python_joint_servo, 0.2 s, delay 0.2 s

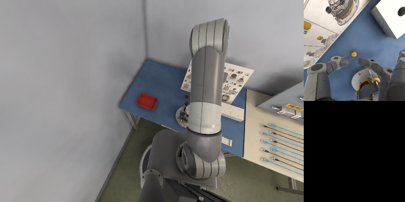R joints -17 48 -36 116 43 39 82, 521 -105 49, 0 1 -100, -84 -54 0, 20, tips 0 -23 158, 30 125 157, 0 20 160, -30 125 157. Torso joints 873. Base. Camera 3 170 873, 46 10 -88, 21 -98 0
arm.servo_j([-0.301, 0.846, -0.620, 2.023, 0.749, 0.678, 1.425])
arm.gripper.move(0.020)
arm.move_thumb(0.000, -0.023, 0.158)
arm.move_index(0.030, 0.125, 0.157)
arm.move_middle(0.000, 0.020, 0.160)
arm.move_ring(-0.030, 0.125, 0.157)
torso.move(0.873)
base.move(0.000, 0.000, 0.000)

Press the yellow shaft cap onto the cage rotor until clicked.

arm.servo_j([-0.256, 0.913, -0.555, 2.002, 0.836, 0.612, 1.389])
arm.move_index(0.030, 0.124, 0.158)
arm.move_middle(0.000, 0.021, 0.161)
arm.move_ring(-0.030, 0.126, 0.157)
